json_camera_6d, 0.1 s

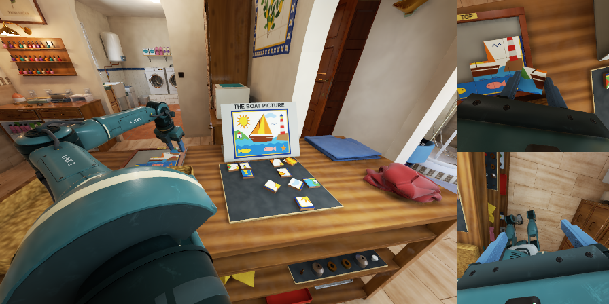R 392 85 -57, 0 87 50, 55 42 -73, 110. L -242 -17 716, 9 66 74, 96 14 -24, 49. Base. Head 57 30. Camera 444, 0 -87 -50
{"right": {"position": [0.392, 0.085, -0.057], "rotation": [0.838, -0.273, 0.472, 0.545, 0.419, -0.726], "gripper": 0.110}, "left": {"position": [-0.242, -0.017, 0.716], "rotation": [0.257, -0.736, 0.626, 0.962, 0.136, -0.236], "gripper": 0.049}, "base": [0.000, 0.000, 0.000], "head": [0.994, 0.523]}

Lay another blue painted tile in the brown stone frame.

{"right": {"position": [0.392, 0.085, -0.057], "rotation": [0.838, -0.273, 0.472, 0.545, 0.419, -0.726], "gripper": 0.110}, "left": {"position": [-0.308, -0.020, 0.722], "rotation": [0.136, -0.749, 0.648, 0.989, 0.071, -0.126], "gripper": 0.043}, "base": [0.000, 0.000, 0.000], "head": [0.994, 0.523]}
